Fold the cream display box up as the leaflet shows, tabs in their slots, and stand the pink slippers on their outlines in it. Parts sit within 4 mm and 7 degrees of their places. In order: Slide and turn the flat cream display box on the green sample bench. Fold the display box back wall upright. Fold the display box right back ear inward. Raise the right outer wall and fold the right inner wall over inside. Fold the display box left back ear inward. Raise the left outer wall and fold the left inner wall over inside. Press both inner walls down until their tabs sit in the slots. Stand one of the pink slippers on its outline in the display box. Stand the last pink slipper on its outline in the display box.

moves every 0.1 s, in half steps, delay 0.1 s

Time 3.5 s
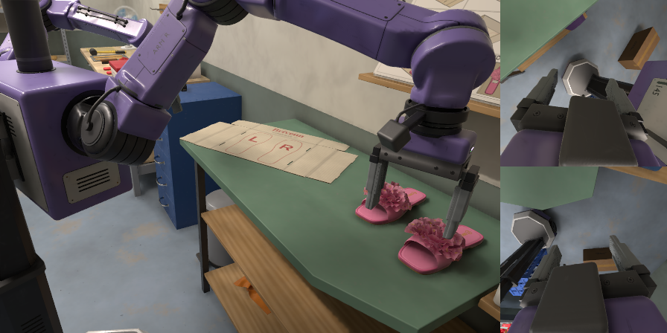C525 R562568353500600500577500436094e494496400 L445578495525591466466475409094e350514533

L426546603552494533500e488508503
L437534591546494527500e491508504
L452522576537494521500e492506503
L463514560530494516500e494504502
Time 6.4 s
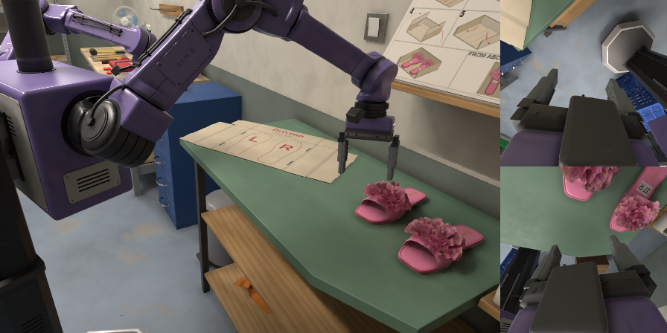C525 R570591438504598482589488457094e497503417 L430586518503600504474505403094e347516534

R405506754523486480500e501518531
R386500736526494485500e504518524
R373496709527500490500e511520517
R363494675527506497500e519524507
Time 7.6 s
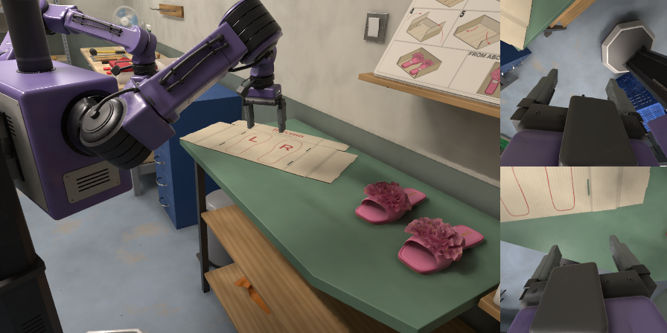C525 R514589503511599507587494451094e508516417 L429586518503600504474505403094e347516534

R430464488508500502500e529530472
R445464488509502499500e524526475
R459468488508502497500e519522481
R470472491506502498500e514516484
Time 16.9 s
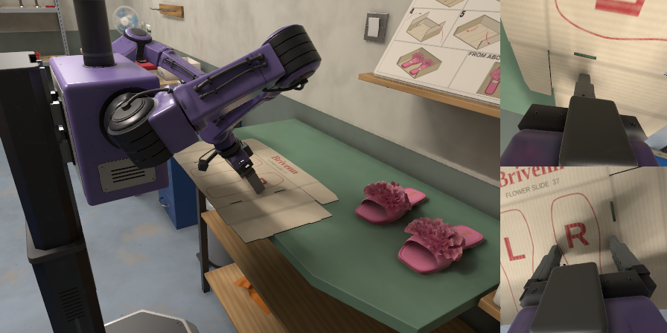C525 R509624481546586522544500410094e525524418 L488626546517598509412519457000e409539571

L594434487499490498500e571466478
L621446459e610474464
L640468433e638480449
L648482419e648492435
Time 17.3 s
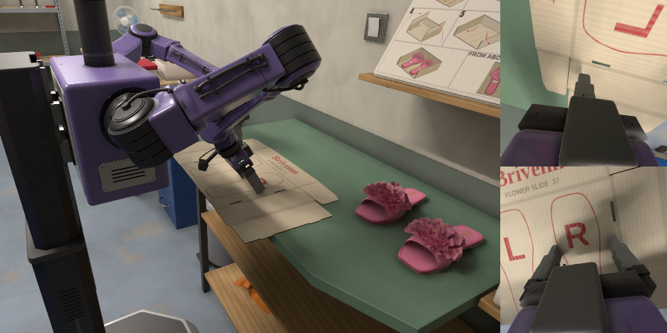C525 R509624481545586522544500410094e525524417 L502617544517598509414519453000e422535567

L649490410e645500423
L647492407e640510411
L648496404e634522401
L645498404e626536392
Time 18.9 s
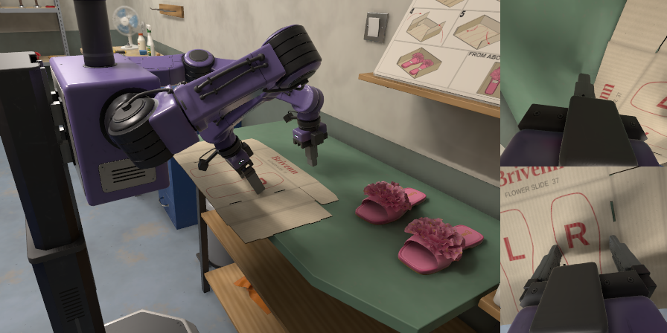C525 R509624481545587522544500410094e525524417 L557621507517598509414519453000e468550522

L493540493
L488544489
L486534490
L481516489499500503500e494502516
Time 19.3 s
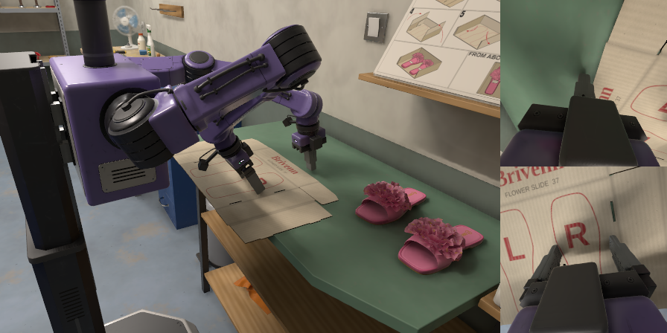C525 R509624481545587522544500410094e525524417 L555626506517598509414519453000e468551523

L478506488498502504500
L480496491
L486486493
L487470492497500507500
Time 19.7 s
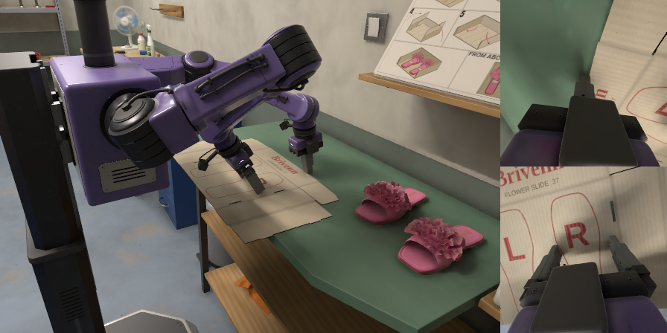C525 R509624481545587522544500410094e524524417 L553626505517598509413519454000e467550526

L486456490495500510500
R504510500 L479446485491500515500
L470440479490502521500
L460440476486502523500
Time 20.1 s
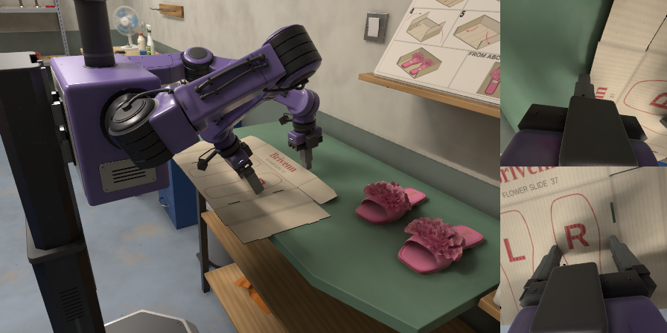C525 R509624481544587522544500410094e524524417 L551620504512599507413514453000e466547526

L453446471487502525500
L444458465489500519500e488476522
L437472462
L430496457
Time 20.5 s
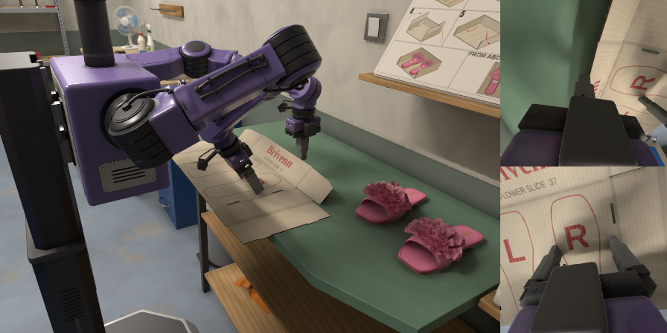C525 R509625481544587522544500410094e525524417 L545611501503600502412503453000e465542528

L423520455
L419542452
L422546457
L441536467
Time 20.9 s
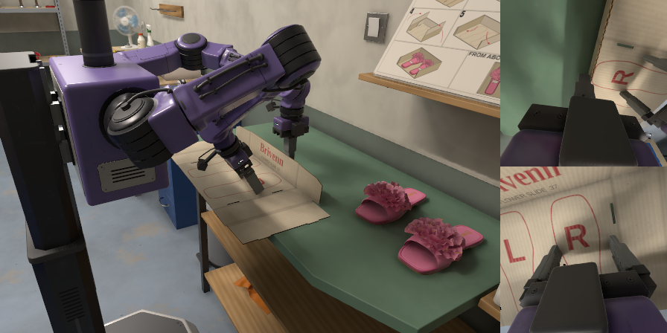C525 R509625481544587522544500410094e525524417 L533613494501600501412501453000e461538534

L470524484e495502510
L529506512e511520488
L577488541e526532467
L591470577e522530471
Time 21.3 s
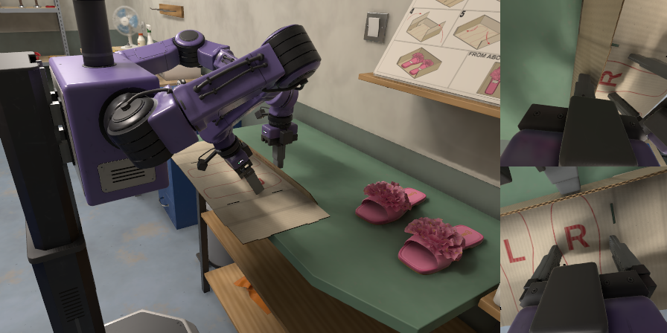C525 R509624481544587522544500410094e525524417 L530615492501600500412501453000e462539534

L571456606e507516496
L521444625e477492541
L473442632
L436452632
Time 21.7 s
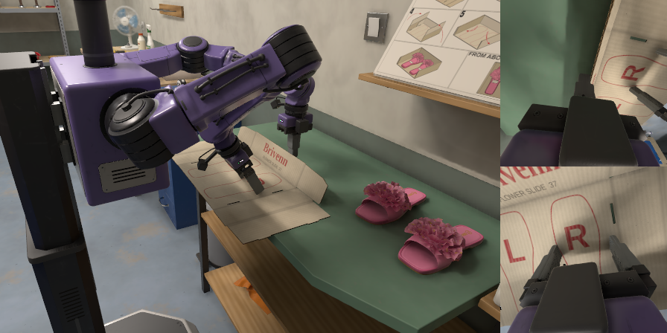C525 R509624481544587522544500410094e525524417 L539609507500600500412500453000e460540537

L413468630500500500540
L403484630500500500540e398478607
L403494622501500502540e397490595
L427500590501500502540
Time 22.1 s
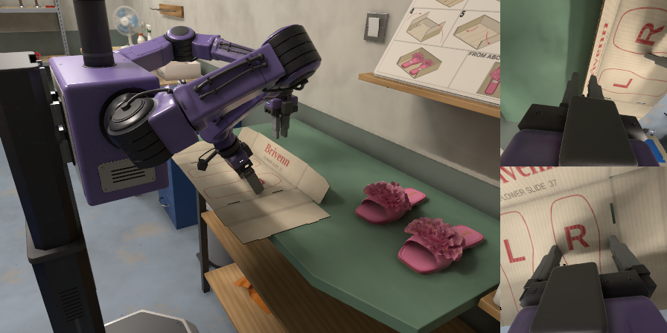C525 R509624481544587522544500410094e525524417 L527603527501600500412501453046e445535553

L458502553501500502534
hold
hold
hold
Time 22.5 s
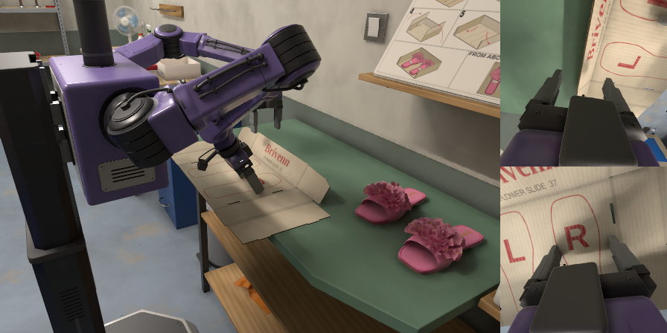C525 R509624481544587522544500410094e525524417 L519603536501600500412501453079e439535558

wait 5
L506504501
hold
hold
L504502502
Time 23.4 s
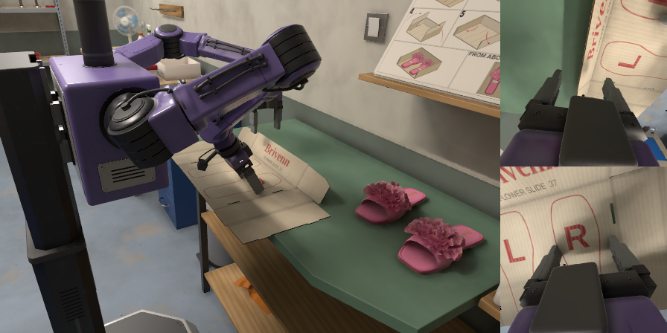C525 R509624481544587522544500410094e525524417 L520603536500600500412500453079e440535558

hold
hold
L484532494500500500510
L467564486498500501500
L458596479495500508500
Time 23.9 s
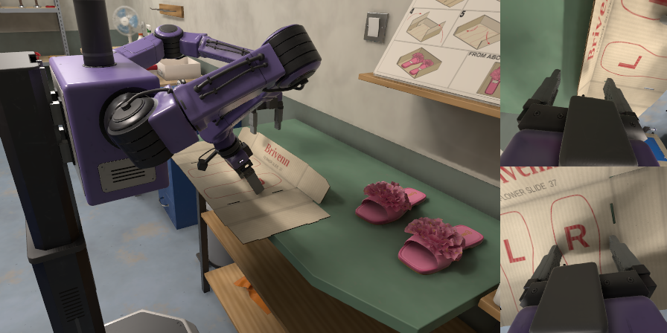C525 R509624481544587522544500410094e525524417 L518606535500600500412500453089e439536559

L462604482493500512500e502546511
L477580486493500512500e509540503
L488548493495500508500
hold
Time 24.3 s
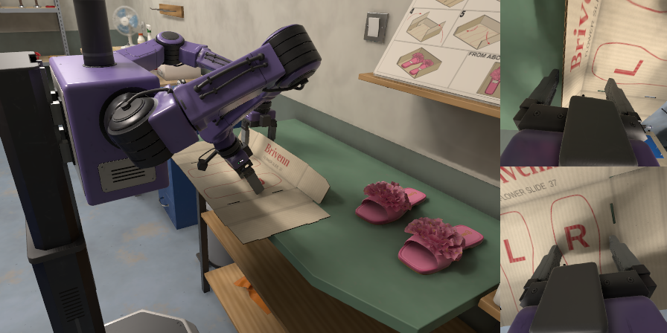C525 R509624481544587522544500410094e525524417 L513620533495600497412494453089e439542560

L500506500
hold
L503502501500500500460
L503502501500500500460
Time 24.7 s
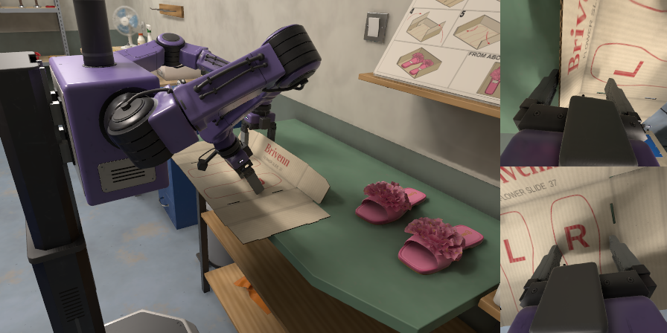C525 R509624481544587522544500410094e525524417 L513620533495600497412494453089e439542560

L503502501500500500460
L501502502500500500460
L501502502500500500461
hold
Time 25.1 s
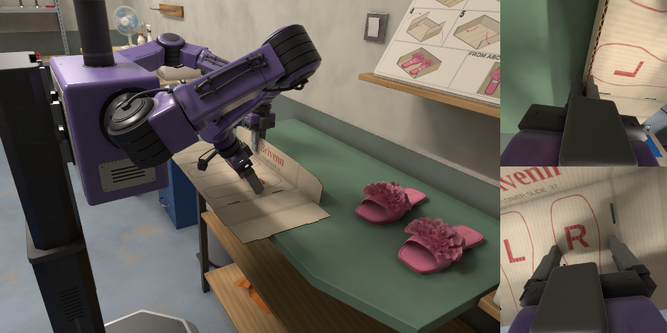C525 R509624481544587522544500410094e525524417 L513620533495600497412494453007e439542560

hold
hold
L504504502
L504508502
L501512502500500500500
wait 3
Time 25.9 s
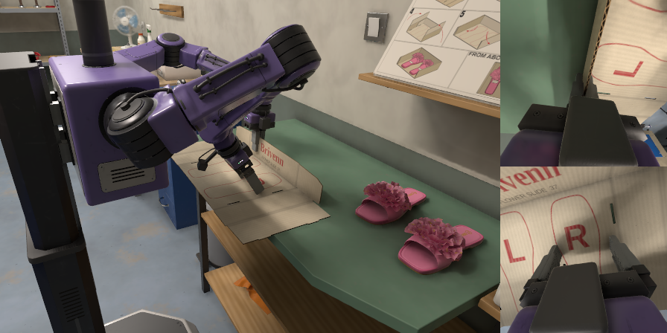C525 R509624481545587522544500410094e525524418 L513620533495600497412494453006e439542560

R524466482497492502460
R541424464491480504460e508460390
R562396455479456504460e508458347
R568398458464434504460e506474351 L501512502
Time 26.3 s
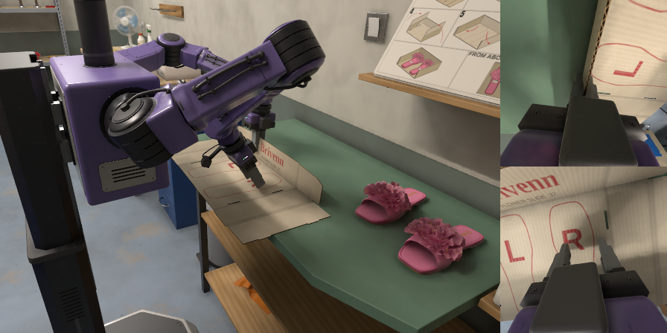C525 R513616477542588522551497414046e525520406 L513620533494600497412493453006e439542560

R573418469456416505460e505498375
R576436477451406505484e505512404
R578452480454402506500e508526428
R580464484457400507500e510532449
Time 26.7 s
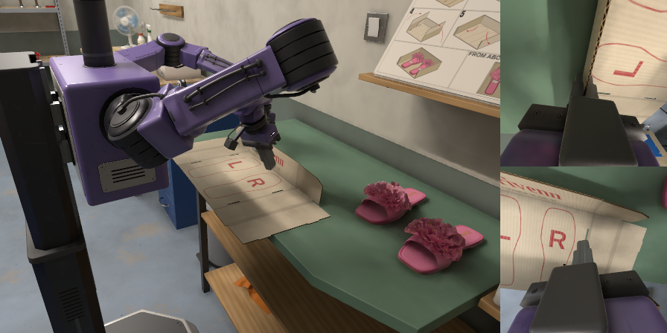C525 R524605472530594517584482449000e526521388 L513620533494600497412493453006e439542560

R587478487459400507500e514540467
R595490488462398508500e517544482
R605500494466396510500e519548497
R613508498472398511500e521550510
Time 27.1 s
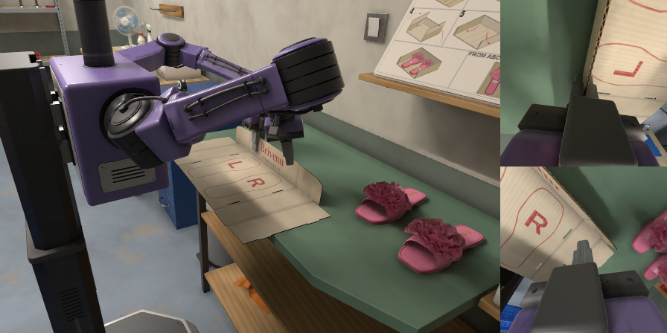C525 R538602470518598510598481503000e529527384 L513620533494600497412493453006e439542560

R614534500477412515500e522556526
R608562497480432517500e523562540
R572596489484458520500e521566536
R527616480488478518500
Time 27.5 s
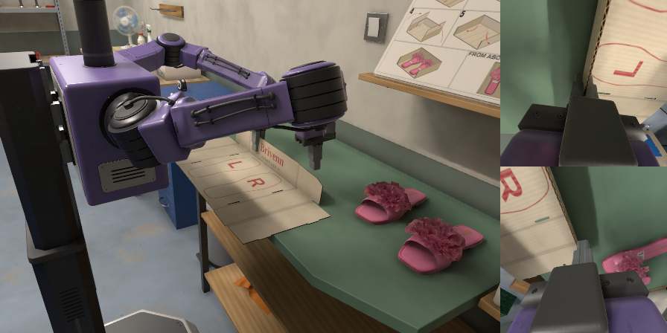C525 R553607470507600504591492541000e531533386 L513620533494600497412493453006e439542560

R467598464492490513500
R422562453
R389528465e494496458
R372508490e495488482
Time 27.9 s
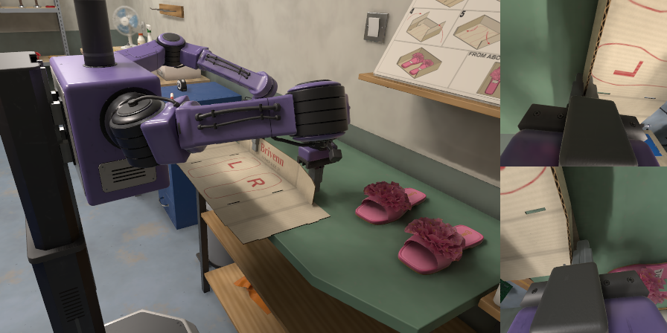C525 R547621463500600500588500548000e533540385 L513620533494600497412493453006e439542560

R372504526e500486522
R382502560e503486563
R408502590e503488596
R440502613e498494615
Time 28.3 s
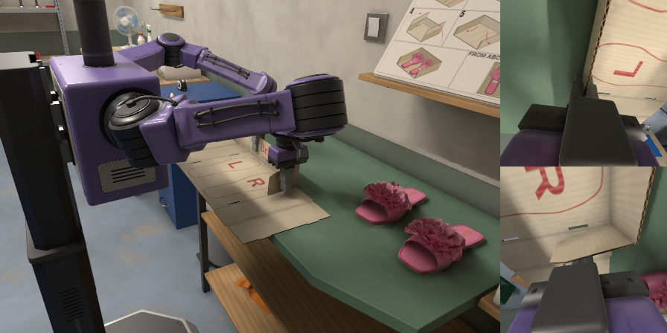C525 R528621470501600500588500548000e533538391 L513620533494600497412494453006e439542560

R480502623e495506620
R506502620
R519500588
R514500543
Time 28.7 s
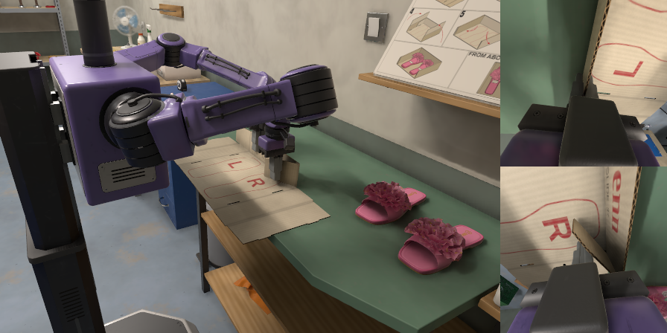C525 R526621487500600499588500548000e532539409 L513620533494600497412493453006e440542560

R504500473503506501500
R496500412503510501500
R494496366506522501500e509484359
R495492346510532505540e499494322
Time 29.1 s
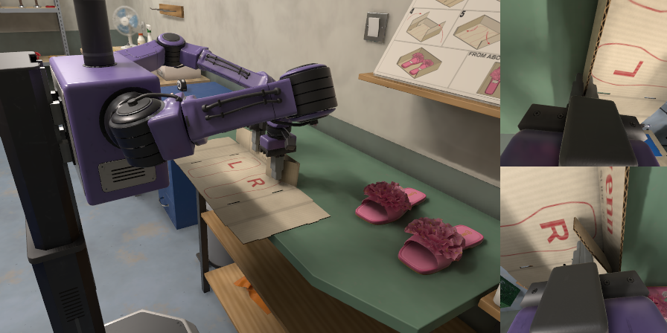C525 R526621479500600501590500544000e532537401 L513620533494600497412493453006e440542560

R498490346526550514540e480520282
R500486357542566525540
R502484370553576537520
R502482377555582545500
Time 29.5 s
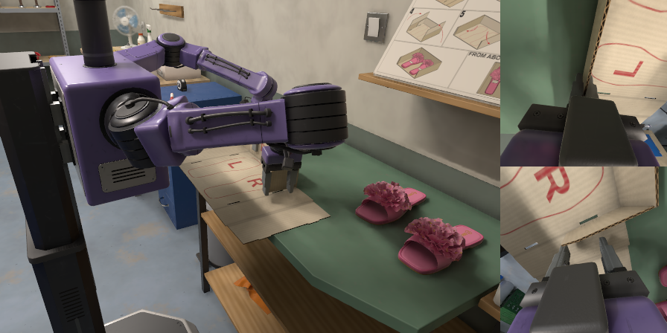C525 R526619456493598520599504515060e527542365 L513620533494600497412493453006e439542560

R497486371543588551500
R490492359526592555500
R482498343508592557500
R472506332495590558500e304584393
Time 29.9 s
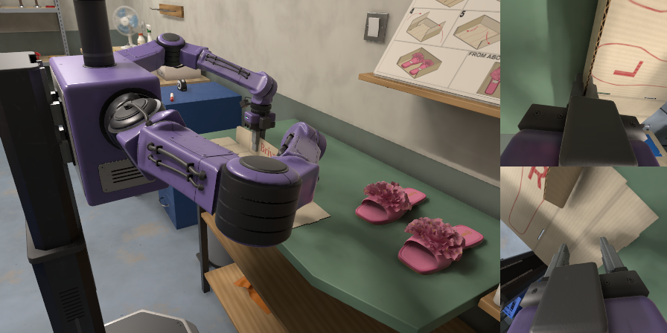C525 R525617435484588544591531472060e502557335 L513620533494600497412493453006e439542560

R463512326485588557500
R457520327482584557500
R451548355492574553500
R446580394506562546500
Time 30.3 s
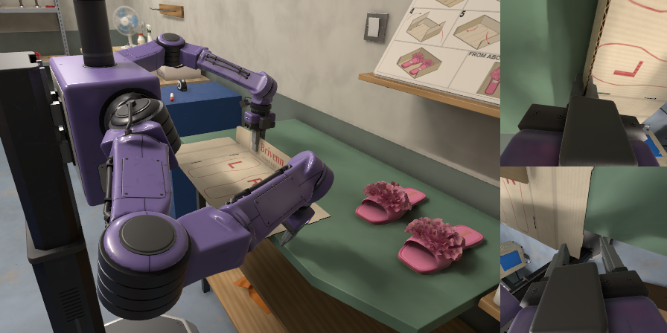C525 R519620409479585548557551435060e472565324 L513620533494600497412494453006e439542560

R442612454522544534500e384534501
R439630506532528520500e415552512
R443626556533516510500e456564517
R448612581527510504500e490562518
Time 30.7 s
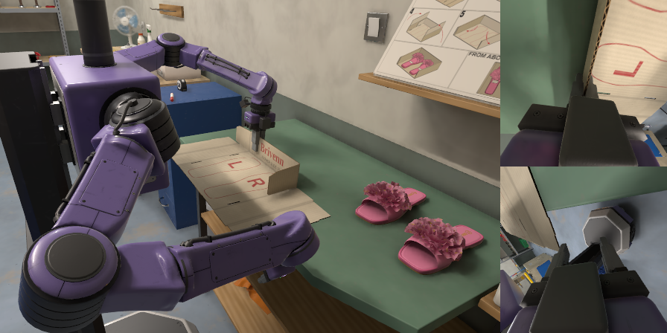C525 R510638405478574564535567434060e456572325 L513620533494600497412493453006e439542560

R464574573e509544513
R482542545507502500500
R493514519
hold
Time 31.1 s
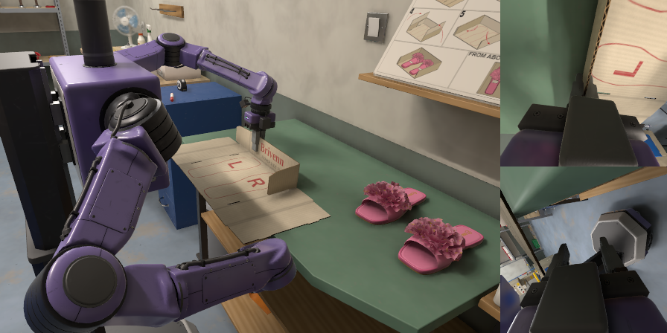C525 R505647414479569569533572439060e457578327 L513620533494600497412493453006e439542560

hold
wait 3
R504502502
hold
hold
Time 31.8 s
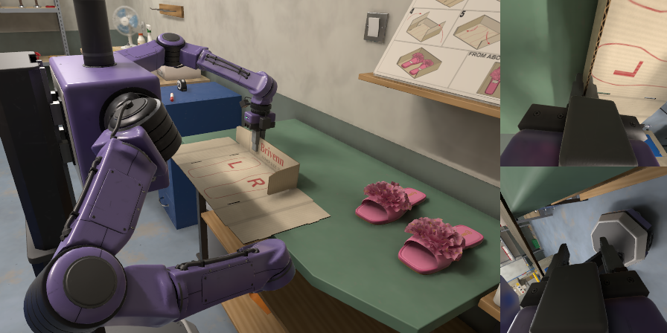C525 R505647415479569569533572439060e458578327 L513620533494600497412493453006e439542560

hold
hold
R494470516
R485442531e496482493
R477418546499500503500e499476491
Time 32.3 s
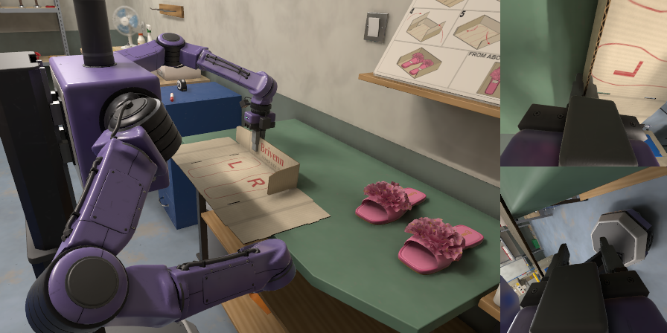C525 R505646415479569569533572439060e458576326 L513620533494600497412493453006e439542560

R474410552499498503500e513476494
R477408556501494509500e532480494
R482408557501488513500e558482494
R489404557506482520500e588482500
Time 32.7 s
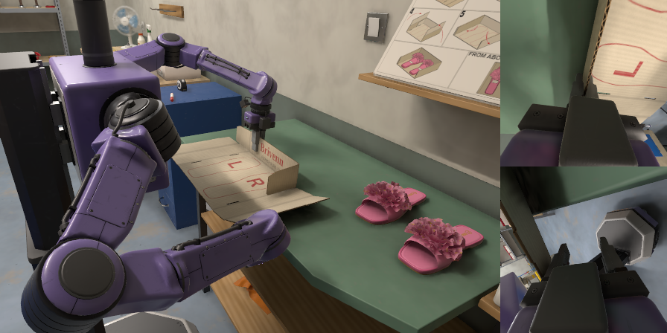C525 R501632423476568569532572439060e461573325 L513620533494600497412493453006e439542560

R501398564509476528500e624480508
R527394585512470533500
R553394608516468535500
R577402629525484527500
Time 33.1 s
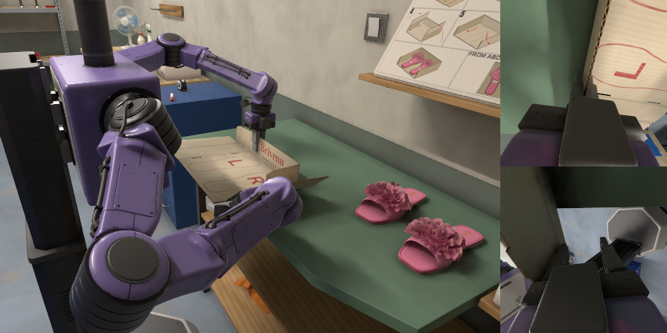C525 R502616433458561568529580447060e485568328 L513620533494600497412493452006e440542560

R585412635533504517500
R561432620527520504500
R525454598513522494500
R495478580493518485500e546442542
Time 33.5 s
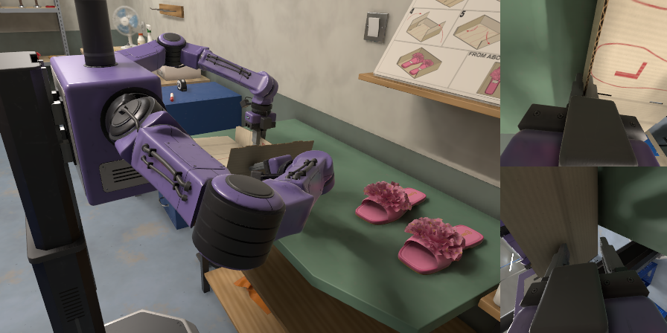C525 R512604450451547573523588458060e505556337 L513620533494600497413493451006e440542560

R479494566476510482500
R479506559459504474500
R482514552447502470500
R492526546443502468500
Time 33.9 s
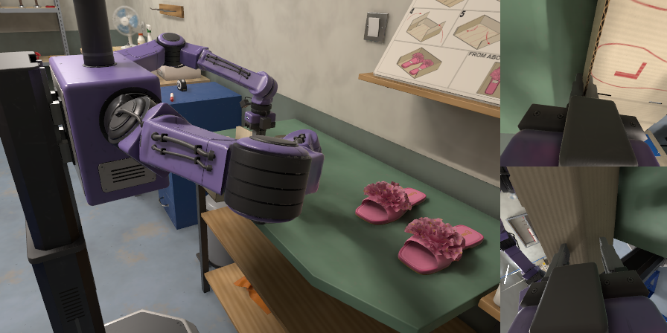C525 R510602462461560570529580447060e516539349 L513620533494600497412493452006e439542560

R500534536450502470500
R515536519469502482500
R524532501490502495500
R526528493501502502500
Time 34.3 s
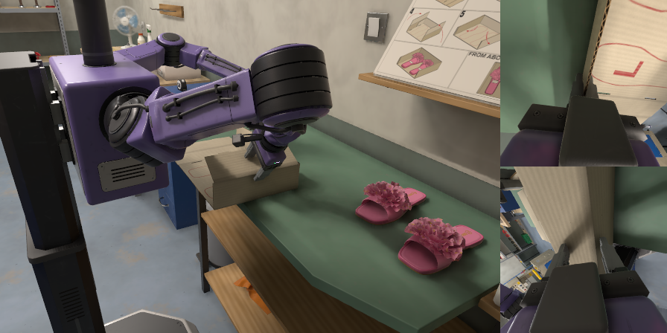C525 R510605468471580553538560430061e520523364 L513620533495600497412494453006e440542560

R520524490505502504500
R512522492504500502500
R505520497
R502522499497500499500
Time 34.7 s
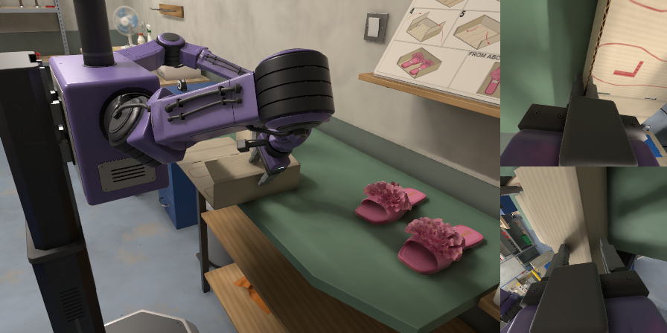C525 R513608466470578556537563432061e521527362 L513620533495600497412494453006e439542560

R503526501490500495500
R501536502475500487500
R500546504461502477500
R511550510455506460500e473370672
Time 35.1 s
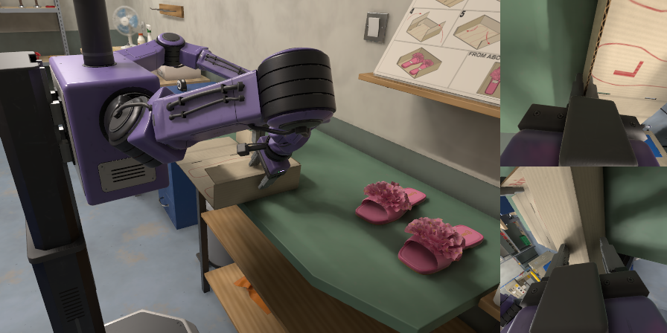C525 R513611466472580553538560430061e522525365 L513620533495600497412494453006e439542560

R522550512454512444500e435352712
R524540511463514438500e398362718
R519530504472512442500e370382708
R511520498479508449500e343408695
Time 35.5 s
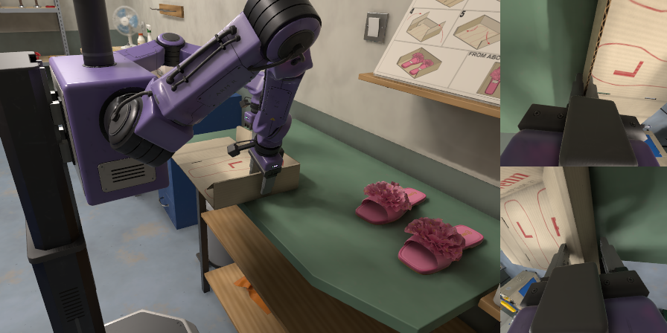C525 R515618468499595532546529416061e511500400 L513620533495600497412494453006e440542560

R506514494482506454500e306434693
R503516486481504460500e311466668
R501518487485504462500e381492610
R502518492490502463500e468510550
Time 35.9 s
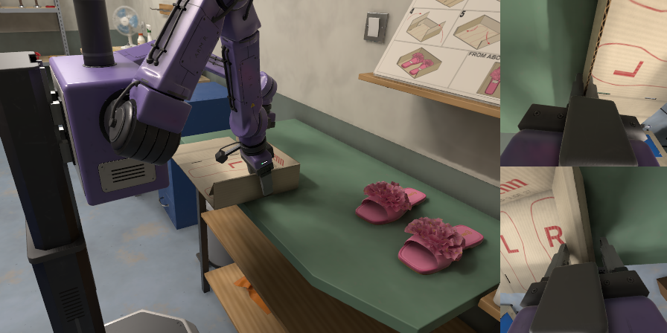C525 R515620468523595523547509412061e484492427 L513620533495600497412494453006e440542560

R502514496496500472500e518512512
R502508503501500483460e524510501
R502504503502500492460e514506500
R502502503501500497460
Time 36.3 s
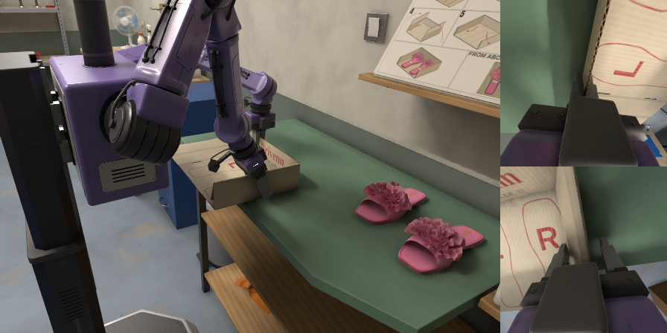C525 R515622467536591520547500412053e486493428 L513620533495600497412494453006e439542560

R502502499499500498490
R501504502496500498490
R501504502493500497490
R501502502493500497490
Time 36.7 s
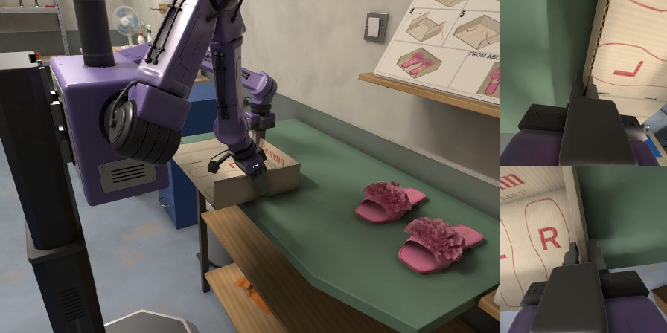C525 R515622467536590522547503412023e489493426 L513620533495600497412494452006e439542560

R502504503493500497490
R502504503494500499490
R502506503494500499490
R502506503
